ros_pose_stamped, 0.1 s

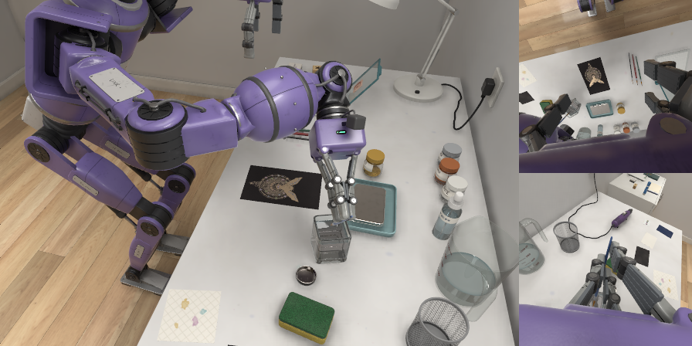R 735 -367 208, 28 -77 -57, -94 -34 0, 5. L 486 -43 350, 0 0 -100, 0 100 0, 128. Camera 713 -870 746, -19 71 -68, 97 26 -1
right_pose: {position: {x: 0.7352, y: -0.3668, z: 0.2079}, orientation: {x: 0.727, y: -0.509, z: 0.379, w: 0.263}}
right_gripper: {position: 0.0048}
left_pose: {position: {x: 0.4860, y: -0.0427, z: 0.3504}, orientation: {x: 0.000, y: 1.000, z: 0.000, w: 0.000}}
left_gripper: {position: 0.1280}

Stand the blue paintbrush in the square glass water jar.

right_pose: {position: {x: 0.7312, y: -0.3555, z: 0.1689}, orientation: {x: 0.727, y: -0.509, z: 0.378, w: 0.264}}
right_gripper: {position: 0.0003}
left_pose: {position: {x: 0.4863, y: -0.0429, z: 0.3502}, orientation: {x: 0.000, y: 1.000, z: 0.000, w: 0.000}}
